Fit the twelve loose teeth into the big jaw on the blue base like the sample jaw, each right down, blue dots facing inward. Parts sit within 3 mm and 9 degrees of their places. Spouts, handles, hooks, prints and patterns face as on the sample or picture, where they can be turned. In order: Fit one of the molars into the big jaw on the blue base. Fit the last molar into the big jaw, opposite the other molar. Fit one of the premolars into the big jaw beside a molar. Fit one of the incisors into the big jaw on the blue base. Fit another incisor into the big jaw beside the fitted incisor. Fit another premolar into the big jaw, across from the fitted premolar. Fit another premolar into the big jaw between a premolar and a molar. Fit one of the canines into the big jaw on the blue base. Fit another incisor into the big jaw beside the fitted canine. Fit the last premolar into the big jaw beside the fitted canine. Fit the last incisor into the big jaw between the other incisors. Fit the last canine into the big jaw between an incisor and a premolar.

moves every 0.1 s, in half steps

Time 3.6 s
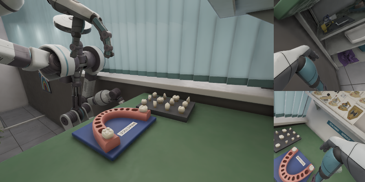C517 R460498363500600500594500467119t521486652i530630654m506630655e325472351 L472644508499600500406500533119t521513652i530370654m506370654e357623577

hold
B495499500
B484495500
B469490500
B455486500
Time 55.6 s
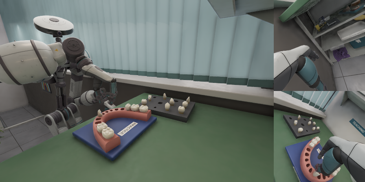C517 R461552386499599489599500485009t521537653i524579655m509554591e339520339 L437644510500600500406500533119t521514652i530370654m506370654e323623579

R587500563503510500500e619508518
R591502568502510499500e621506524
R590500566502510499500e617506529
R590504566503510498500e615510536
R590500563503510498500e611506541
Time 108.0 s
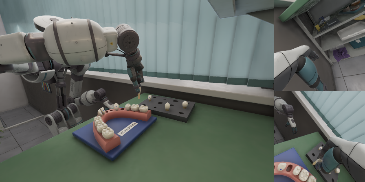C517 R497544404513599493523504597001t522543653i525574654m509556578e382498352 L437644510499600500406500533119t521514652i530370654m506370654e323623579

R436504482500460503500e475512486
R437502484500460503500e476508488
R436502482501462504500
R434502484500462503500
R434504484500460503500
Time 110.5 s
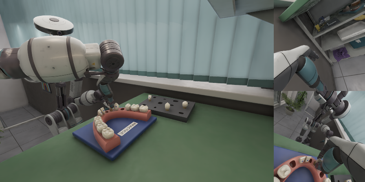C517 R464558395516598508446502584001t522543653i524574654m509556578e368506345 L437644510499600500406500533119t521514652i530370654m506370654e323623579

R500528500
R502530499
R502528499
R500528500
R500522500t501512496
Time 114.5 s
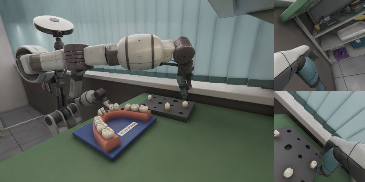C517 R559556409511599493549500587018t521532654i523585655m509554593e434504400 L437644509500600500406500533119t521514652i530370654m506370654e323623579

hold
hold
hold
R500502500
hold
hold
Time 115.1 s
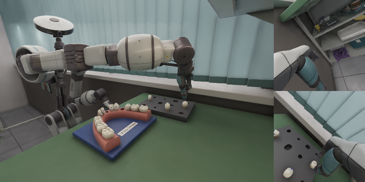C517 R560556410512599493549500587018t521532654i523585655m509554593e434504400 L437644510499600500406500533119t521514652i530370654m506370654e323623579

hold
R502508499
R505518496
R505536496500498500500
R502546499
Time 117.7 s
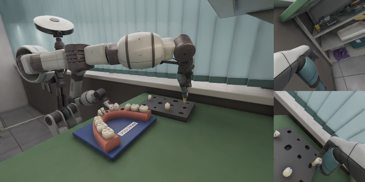C517 R560554409512599493548500588009t522537653i524580655m509554583e434504400 L437644510499600500406500533119t521514652i530370654m506370654e323623579

R451444491500486500500m500501497
R429452487500484500500
R407468481501484502500
R393486481501482502500m500501498e411486394
R387496483503482500500e406492400
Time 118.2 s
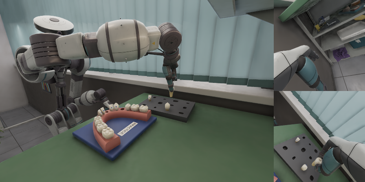C517 R537543405514599494534501594010t522537653i524580655m509555579e418496379 L437644510499600500406499533119t521514652i530370654m506370654e323623579

R388498485503482500500e408498414
R388498485502482503500e412502426
R388504485502482503500e414506432
R388504485502482503500e414506439
R388498482501482502500e413504444
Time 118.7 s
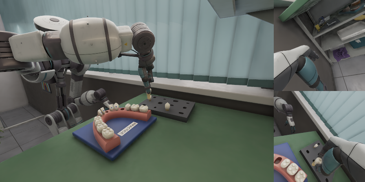C517 R508543402514599497518501598010t522537653i524580655m509556578e394496358 L437644510499600500406500533119t521514652i530370654m506370654e323623579

R387498483501482502500e415508450
R388504485502482503500e416512455
R398502485502482503500e421510463
R409506487502482503500e433510472
R433508489501482502500
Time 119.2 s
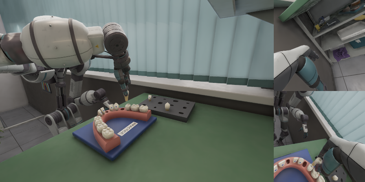C517 R483544398515599499504500600010t522537653i524580655m509556578e372498347 L437644510499600500406499533119t521514652i530370654m506370654e323623579

R458508493501486502500
R482510498501492504500
R496502501500496503500
R500498500
hold
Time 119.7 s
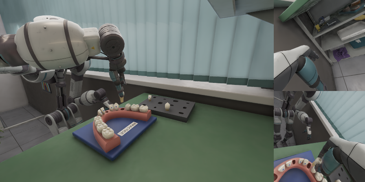C517 R478545397514599500497500600010t522537653i524580655m509556578e369500346 L437644510499600500406499533119t521514652i530370654m506370654e323623579

hold
hold
hold
R500498500
hold
hold
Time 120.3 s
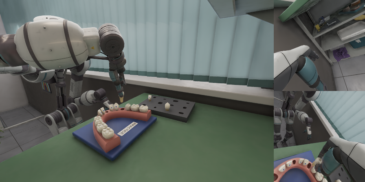C517 R478544397514599500497500600010t522537653i524580655m509556578e369500346 L437644510499600500406500533119t521514652i530370654m506370654e323623579

hold
R499522496508496497500
R498540494516492495500
R498548494
R500536497e498512497
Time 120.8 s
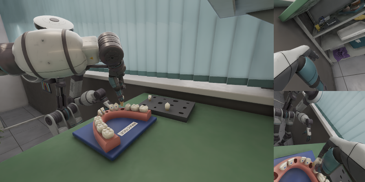C517 R477550397515599507494493600010t522537653i524580655m509556578e367505345 L437644510499600500406499533119t521514652i530370654m506370654e322623579

R500526500
R500522503
R500516503
R500520500t503520494
R499520498500502500500
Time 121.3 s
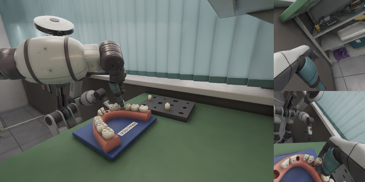C517 R477557397516598508494493600010t522537653i524580655m509556578e367506345 L437644510499600500406500533119t521514652i530370654m506370654e323623579

R499520498500506500500
R500518500502508499500
R500524500500506500500
R499530498500504500500
R500530497
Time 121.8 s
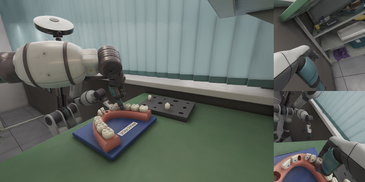C517 R477560397517598507498493600010t522537653i524580655m509556578e366508344 L437644510499600500406500533119t521514652i530370654m506370654e323623579

R500530497e500504500
R499528498
Rt502520494
hold
R500526497
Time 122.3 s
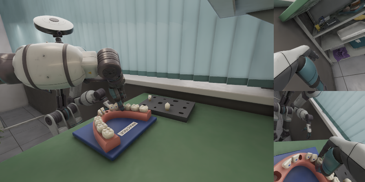C517 R477562397517598507499493600010t520538652i523580655m509556578e365508344 L437644510499600500406499533119t521514652i530370654m506370654e322623579

hold
Rt502515496i502483495
R502518499t501505499i501494499
R502508499t500499500i501500500
R502504499i500501500
R502498499t500499500
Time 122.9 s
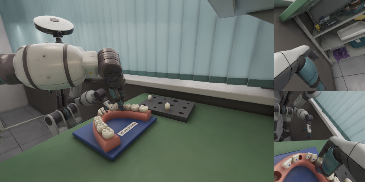C517 R477562397517598507499493600012t520537652i523582655m509556578e365508344 L437644510499600500406499533119t521514652i530370654m506370654e322623579

R502490499
R500482500t500497500i500502500
R500464500
R501452502e501478502
R507460507498506501500t501499501m500499506
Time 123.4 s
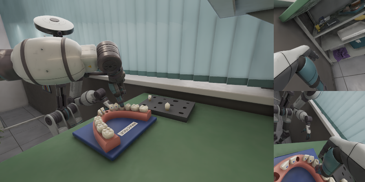C517 R477556397517598507499493600016t520534652i523584655m509556578e365506344 L437644510500600500406500533119t521514652i530370654m506370654e323623579

R514480517498512501500t501499501m500499507
R532492534498518501500t501499501m500501509
R546496550498520501500t501499500m500500508
R562498566497520502500m500500507e554480523
R572498576496520501500m500499505e565476529
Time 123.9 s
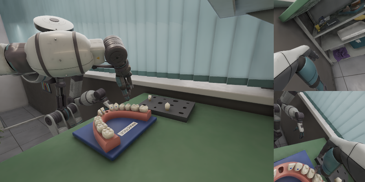C517 R487552407516599503514495599017t521532653i523585655m509555590e373502347 L437644509500600500406500533119t521514652i530370654m506370654e323623579

R576498581497522500500e568476532
R573504581498522501500e570482536
R573502578497522500500e571480540
R573500578497522500500e570476543
R568510574497520500500e566480544
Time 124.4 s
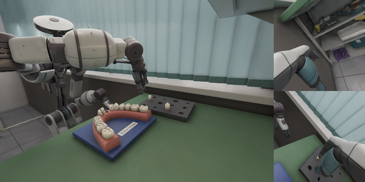C517 R504551425514599498531498595017t521532653i523585655m509554592e392496358 L437644510500600500406500533119t521514652i530370654m506370654e323623579

R561516567497520500500e559484541
R547520548499520498500e541486532
R529526531499518498500
R512518513499510498500
hold
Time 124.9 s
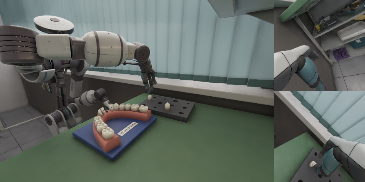C517 R516556438512599493547500588017t521532653i523585655m509554592e402493365 L437644510499600500406500533119t521514652i530370654m506370654e323623579

hold
hold
hold
hold
R500502500
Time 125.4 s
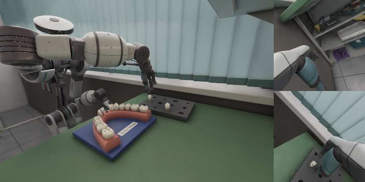C517 R516556438513599494547500588017t521532653i523585655m509554592e402493365 L437644510499600500406500533119t521514652i530370654m506370654e323623579

R500504500
hold
hold
hold
R498508501t500501500i500496499
R497518502t500504500i500495499
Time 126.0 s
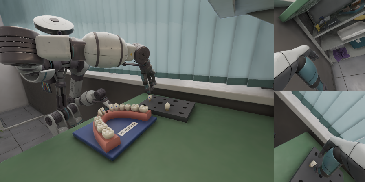C517 R516557438513599494547500588017t521532653i523584655m509554592e402493365 L437644510499600500406500533119t521514652i530370654m506370654e323623579

R497536502t500505499i500494498
R500544500t500501500i500500501
R499542498t500502501i500500501
R500528500t501505499i501496499m500500499e503506500
R500514500t500499500i500499500m499500500
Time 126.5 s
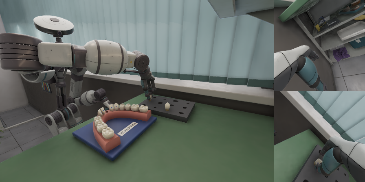C517 R516566439512599494547500588010t522537653i523580655m509554592e402497365 L437644510499600500406499533119t521514652i530370654m506370654e323623579

Rt499500500
Rt499498501
Rm500500501
hold
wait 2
R500498500
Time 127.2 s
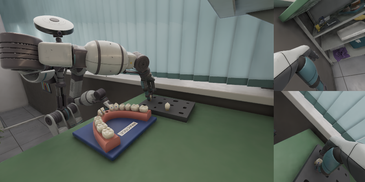C517 R516567439513599494547500588010t521536654i523580655m508554593e403497365 L437644510499600500406500533119t521514652i530370654m506370654e323623579

hold
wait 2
Rt500503500i500497500
Rt500506500i500494500
Rt500506500
Rt500506500i501494500
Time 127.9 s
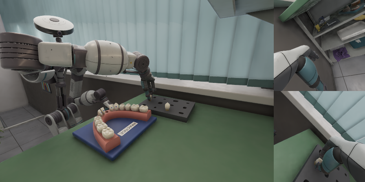C517 R516567439513599494547500588004t521540654i524576655m508554593e403497365 L437644510499600500406500533119t521514652i530370654m506370654e323623579

Rt501502499i501497499
Rt501507497i501492497m500500498
Rt501513496i502487496m500499496
Rt501515495i502486495
R500498500i502487496m500500496
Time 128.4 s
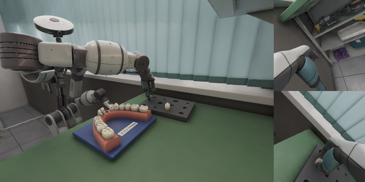C517 R516567439513599494547500588002t521542653i524574655m508554590e403497365 L437644510499600500406499533119t521514652i530370654m506370654e323623579

R500490500i502487496m500500496
R500480500m500500496
R500484500m500500496
hold
Rm500500496
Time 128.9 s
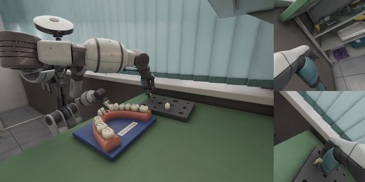C517 R516564439513599494547500588001t521542653i524574655m508554584e402496365 L437644510499600500406499533119t521514652i530370654m506370654e323623579

R500500500
R500496500m500500496
R500488500
R500478500
R500464500i502486495m500502498
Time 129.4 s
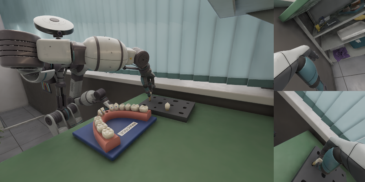C517 R516561439513599494547500588001t521542653i524574655m509554580e402496365 L437644510499600500406500533119t521514652i530370654m506370654e323623579

R499452498e497476502
R494442495500490503500e497478502
R486438488500478503500e497488500
R471448477498468501500e489500491
R457456462498464501500e478504484
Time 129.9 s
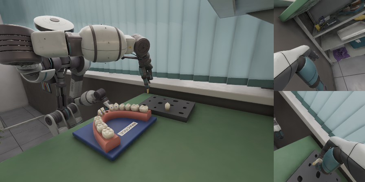C517 R512546435513599495531501595003t521542653i524573655m509556578e400492364 L437644510499600500406499533119t521514652i530370654m506370654e323623579

R445470451498460501500e469510478
R436488445500460503500e466516473
R432500443498460504500e465518471
R432500443498460504500e464516474
R432500443497460502500e464512477
